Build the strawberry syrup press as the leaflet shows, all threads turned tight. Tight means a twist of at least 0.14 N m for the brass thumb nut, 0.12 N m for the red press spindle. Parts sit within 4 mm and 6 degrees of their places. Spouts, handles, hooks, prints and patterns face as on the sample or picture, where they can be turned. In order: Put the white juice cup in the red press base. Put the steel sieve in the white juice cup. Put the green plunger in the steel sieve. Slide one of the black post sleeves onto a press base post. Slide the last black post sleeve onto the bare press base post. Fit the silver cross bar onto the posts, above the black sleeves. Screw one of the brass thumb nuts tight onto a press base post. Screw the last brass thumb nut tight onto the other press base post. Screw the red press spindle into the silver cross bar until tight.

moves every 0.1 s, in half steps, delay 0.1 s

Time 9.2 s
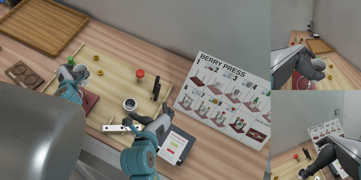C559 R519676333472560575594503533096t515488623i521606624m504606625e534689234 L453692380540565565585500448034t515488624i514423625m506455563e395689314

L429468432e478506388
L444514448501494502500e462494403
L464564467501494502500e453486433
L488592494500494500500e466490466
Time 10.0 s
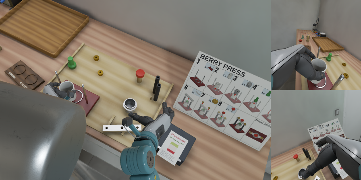C559 R519676333472560575595503533096t515488623i521606624m504606625e534690234 L441708371536564568588500453034t515488624i514423625m506455563e385689290

L513526523
L508514514
L503506508
hold
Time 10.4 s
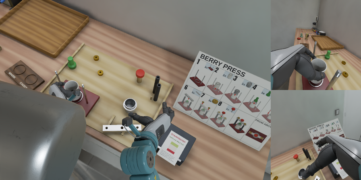C559 R519676333472560575595503533096t515488623i521606624m504606625e534689234 L444714376536564568588500453034t515488624i514423625m506455563e388690293

hold
hold
hold
hold
L502506499
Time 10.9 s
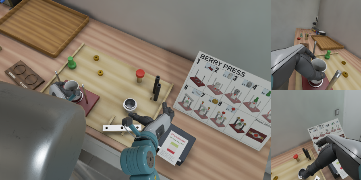C559 R519676333472560575595503533096t515488623i521606624m504606625e534689234 L444714376536564568588500453034t515488624i514423625m506455563e388690293

L503514498
L502516499t500484498i503517497
L500514500
L500512500
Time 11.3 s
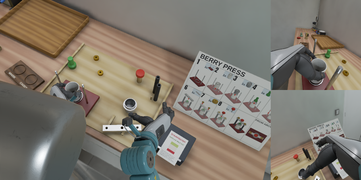C559 R519676333472560575595503533096t515488623i521606624m504606625e534689234 L444716376536564568588500453034t515488624i515423625m506455563e389691293

L500510500
L500506500
L500504500
hold
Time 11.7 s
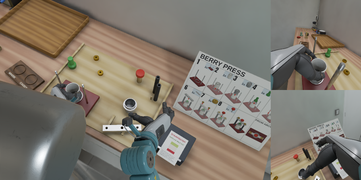C559 R519676333472560575595503533096t515488623i521606624m504606625e534689234 L444718376536564568588500453034t514488624i516423625m506455563e389691292

hold
Lt501488499i500513498
Lt500496500i500504500
Lt500501500i500499500
Lt500501500i501499500
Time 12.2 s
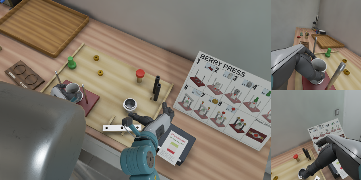C559 R519676333472560575595503533096t515488623i521606624m504606625e534689234 L444718376536564568588500453036t515489624i515421625m506455563e389691292

Lt500502500i501499500
Lt500502500i500498500
Lt500504500i500496500
Lt500503500i500496500
Lt500501500i500497500m500501502
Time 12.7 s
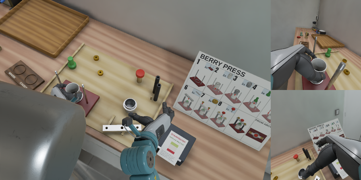C559 R519676333472560575595503533096t515488623i521606624m504606625e534689234 L444718376536564568588500453039t515491624i516419625m506455563e389691292

Lm500501506
Li499499500m500501508
Lm500501507
Lt500499500m500500505
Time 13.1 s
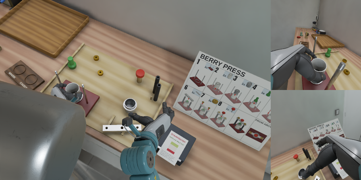C559 R519676333472560575595503533096t515488623i521606624m504606625e534689234 L444718376536564568588500453041t515493624i516416625m506457568e389691292

Lm500500504
hold
hold
L492488486
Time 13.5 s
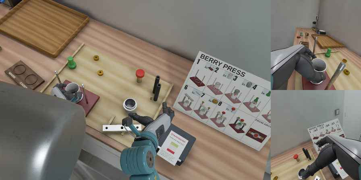C559 R519676333472560575595503533096t515488623i521606624m504606625e534689234 L444718376536564568588500453041t515492624i515415625m506457574e389691292

L488474471t500501500i500498500
L491466456500506500500e473492478
L502466448500512500500e468490479
L526480446498522501500
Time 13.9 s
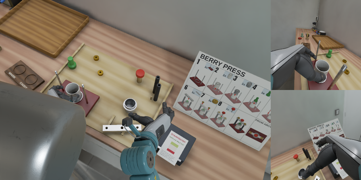C559 R519676333472560575594503533096t515488623i521606624m504606625e534690234 L442713369537565566587500451042t515492624i515414625m506457574e385690289

L552496449498530501500
L566504451498536501500
L570504453498538501500e495498507
L577506462498538501500e504502518
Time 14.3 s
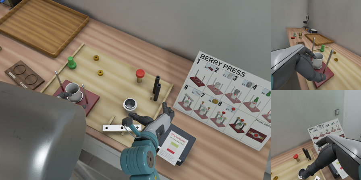C559 R519676333472560575595503533096t515488623i521606624m504606625e534690234 L454712358550566556574500433042t515493624i515414625m506457574e382688286

L584508475498538501500e518508526
L595512494498538501500e534514537
L600516513498534501500e545514548
L595516530498528501500
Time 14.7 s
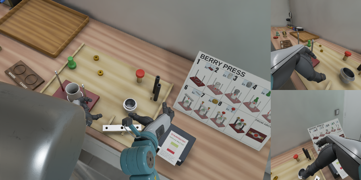C559 R519676333472560575595503532096t515488623i521606624m504606625e534690234 L476715354563567538551500414042t515493624i515414625m506457574e388691294

L585516537498524501500
L572514537498520501500
L560512534498516501500
L545508525500510500500
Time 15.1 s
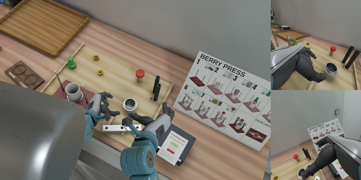C559 R519676333472560575595503532096t515488623i521606624m504606625e534689234 L490717360567568529539500408042t515493624i515414625m506457574e397692301

L531506517500508500500
L517504509e510500520
L508502507
L502502503
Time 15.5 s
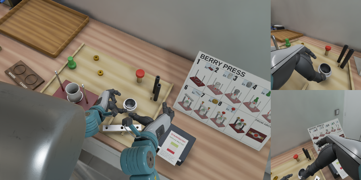C559 R519676333472560575595503532096t515488623i521606624m504606625e534690234 L496719363568568526535500406042t515493624i515414625m506457574e402692306

hold
hold
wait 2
L510508503
L519518505
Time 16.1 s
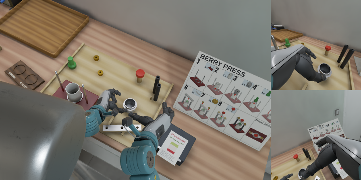C559 R519676333472560575595503533096t515488623i521606624m504606625e534690234 L496719363568568526535500406042t515493624i515414625m506457574e402692307

L529526511
L531532511
L529528511
L521520507
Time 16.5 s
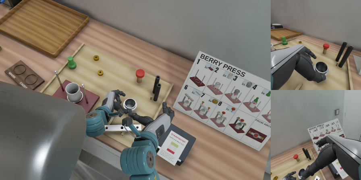C559 R519676333472560575595503532096t515488623i521606624m504606625e534690234 L502724365568568526535500406042t515493624i515414625m506457574e408692308

hold
L503502500
hold
Lt500496500i500505500
hold
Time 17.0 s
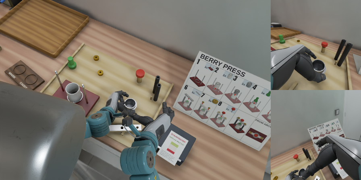C559 R519676333472560575595503533096t515488623i521606624m504606625e534690234 L504726366568568526535500406042t515493624i515414625m506457574e411692308

Li500505500
Lt501496500i500505500
Li500505500
Lt500497500i500505500
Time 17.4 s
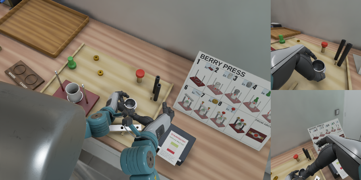C559 R519676333472560575595503533096t515488623i521606624m504606625e534690234 L505726366568568526535500406035t515489624i515419625m506457574e411692308

Lt500496500i500505500
Lt500496500i500505500
Lt500496500i500505500
Lt500498500i500503500
Lt501493499i501508499m500500498
Lt501487498i502512497m500500497
Lt501487498i502513497m500500497
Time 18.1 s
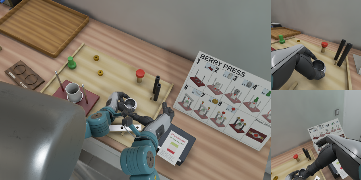C559 R519676333472560575595503533096t515488623i521606624m504606625e534690234 L504726366568568526535500406028t515485625i515426626m506457574e411692308

Lt501485498i501514497m500500497
Lm500500497
Lm500500497
Lm500500497
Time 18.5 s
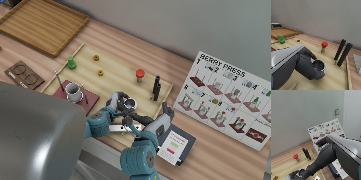C559 R519676333472560575595503533096t515488623i521606624m504606625e534690234 L504726366568568526535500406027t515484624i515427625m506457569e411692308

L500496500
L500480500m500500497
L500458500
L500438500500496500500m500500497e503498508
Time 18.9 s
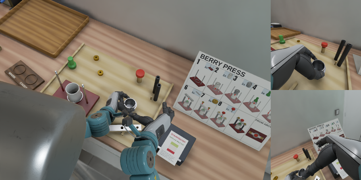C559 R519676333472560575595503533096t515488623i521606624m504606625e534690234 L504725366568568526535500406027t515484624i515427625m506457567e411692308

L500422500500490500500e510494520
L502406499500486500500e523492526
L502398499500482500500m500499499e536492520
L499392498500480500500e545488528
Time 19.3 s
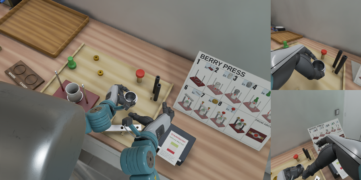C559 R519676333472560575595503533096t515488623i521606624m504606625e534689234 L504709366567568530540500409027t515484624i515427625m506457564e413691311

L490392500500478500500e549486527
L467400503500474500500e538488516
L442416507500472500500e521492507
L417444511500474500500e494502492
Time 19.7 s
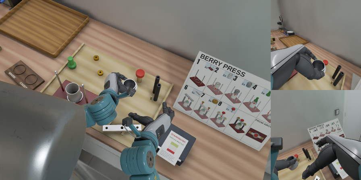C559 R519676333472560575594503533096t515488623i521606624m504606625e534689234 L500685367560568542557500418028t515484624i515427625m506456563e422688316

L401472517500474500500
L392492518500476500500
L390498518500478500500
L390502518501478502500e434508493
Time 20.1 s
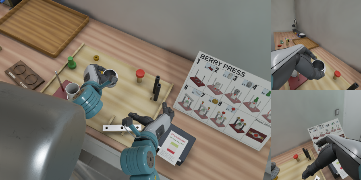C559 R519676333472560575594504533096t515488623i521606624m504606625e534689234 L482679370553568550569499428028t515484624i515427625m506456563e416690314

L391502517501478502500e432504495
L396510516500478500500
L401522517500478500500e441504454
L419548513501478502500e449504438
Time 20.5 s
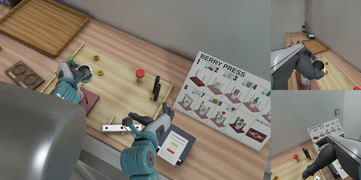C559 R519676333472560575594503533096t515488623i521606624m504606625e534690234 L456681374544568559580499440028t515484624i515427625m506456563e399691308

L441568508501480502500e459502438
L465576504500484500500
L484570502500490500500
L496554501500494500500
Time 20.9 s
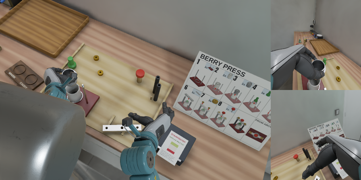C559 R519676333472560575594503533096t515488623i521606624m504606625e534690234 L445692376537568563587500450028t515484624i515427625m506456563e393692299

L500538500498496501500
L500522500
L500510500
hold
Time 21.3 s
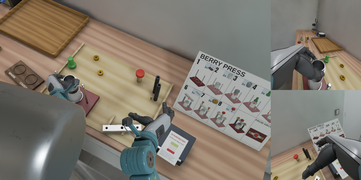C559 R519676333472560575595503533096t515488623i521606624m504606625e534690234 L444701376534569564588500453028t515484624i515427625m506456563e392691296

hold
L502500499
hold
hold
Lt500486498m500499499
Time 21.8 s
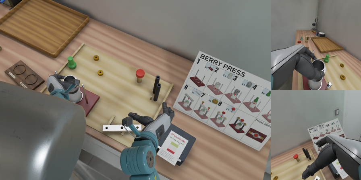C559 R519676333472560575595503533096t515488623i521606624m504606625e534690234 L444702376534569564588500453028t515484624i515427625m506456563e392691296

hold
hold
L498508501
L498518501
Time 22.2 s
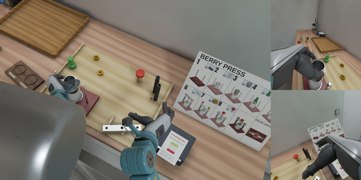C559 R519676333472560575595503533096t515488623i521606624m504606625e534690234 L444702376534569564588500453028t514484624i515427625m506455562e392691296

L498528501
L500530500e492498499
L500532500e492498499
L500530500e495498497
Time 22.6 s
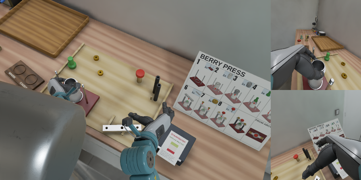C559 R519676333472560575595503533096t515488623i521606624m504606625e534690234 L444709376534569564588500453028t514484624i515427625m506455562e390691295

L500524500e498500497
L500518500e498500497
L500514500e499500498
L499512498t501489499i502510499e499500498
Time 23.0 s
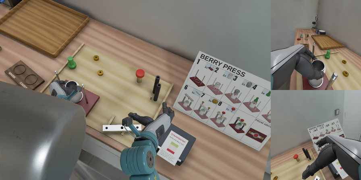C559 R519676333472560575595503533096t515488623i521606624m504606625e534690234 L444713376534569564588500453028t514484624i515427625m506455562e390691295

Lt500496500i500504500
Lt500501500i500499500
Lt500502500
Lt500502500i500498500
Lt500502500i500498500
Lt500505500i500493500m500501502
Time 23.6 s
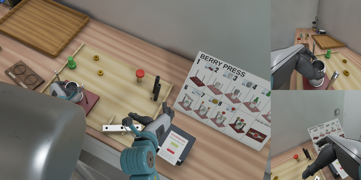C559 R519676333472560575594503533096t515488623i521606624m504606625e534690234 L444714376534569564588500453032t514486625i515424625m506455562e390691295

Lt500504500m500501506
Lt500502500m500500507
Lm500500506
Lt501499500m500500506
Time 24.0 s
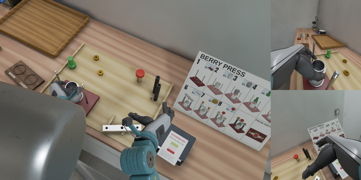C559 R519676333472560575595503533096t515488623i521606624m504606625e534690234 L444714376534569564588500453038t514490625i515418625m506456567e390691295

Lm500501505
hold
hold
L494488489
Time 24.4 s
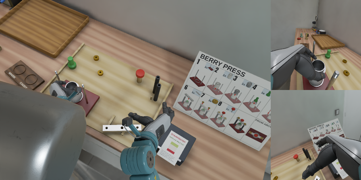C559 R519676333472560575595503533096t515488623i521606624m504606625e534690234 L444714376534569564588500453037t515489625i515418625m506457574e390691295

L486474475t500498500i500503500
L470464468502502499500t500496500i500505500
L454464470502508499500t500496500
L427476488502516499500t500496500i500505500e395458493
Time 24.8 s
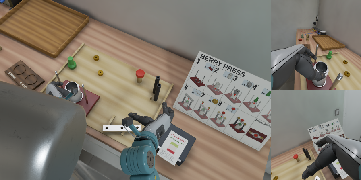C559 R519676333472560575594504533096t515488623i521606624m504606625e534690234 L441709372535568564588500453034t515487625i515420625m506457574e386690291

L407492514502524499500t500496500e362432509
L406502543502530499500t500499500e360414529
L415506564502532499500t500495499i501506499m500500499e378406542
L429508581502532499500t500499500i500501500m500500501e404408555
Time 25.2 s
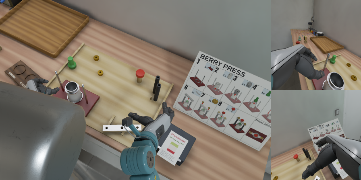C559 R519676333472560575594503533096t515488623i521606624m504606625e534690234 L424706374545567558579499439028t515483625i515425625m506457574e361677293

L438510589502530499500t500495499i501505499m500500499e428414561
L442510594503530498500t499500500i500498500m500500501e448422564
L448512596503530498500
L472516598500532497500t500502501
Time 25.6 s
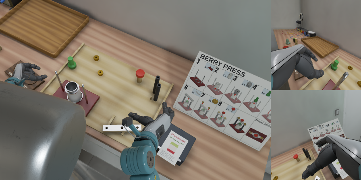C559 R519676333472560575594503533096t515488623i521606624m504606625e534690234 L409709394560565546561500421023t515480624i516428625m506457574e343656308

L500520597502534499500t500501500
L534522582502528499500
L560522560502522499500
L571520539502516499500
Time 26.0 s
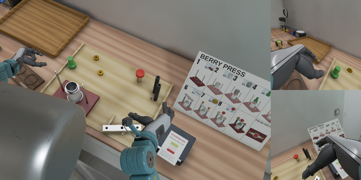C559 R519676333472560575595503532096t515488623i521606624m504606625e534690234 L412713412570564532543499410025t515481624i515426625m506457574e348656324

L565516525502510499500
L551512516500508500500
L534508511
L521506507500502500500
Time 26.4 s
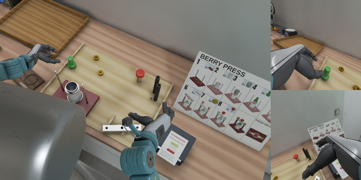C559 R519676333472560575595503532096t515488623i521606624m504606625e534690234 L423716417572563528536500407025t515481624i515426625m506457574e354660329

L510504503500502500500
hold
L500500500
hold
